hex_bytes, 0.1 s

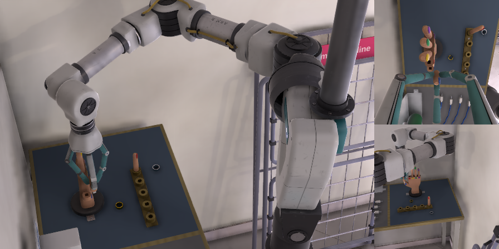R -253 1192 1063, 1 100 0, 98 -1 -21, 13, tips 0 -13 199, 11 7 199, -11 7 200. Base. Camera 1357, 0 68 73, 100 0 0

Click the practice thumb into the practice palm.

7FE7D581C8027FF85CFFB8008008007F57F47FD800800800800800800
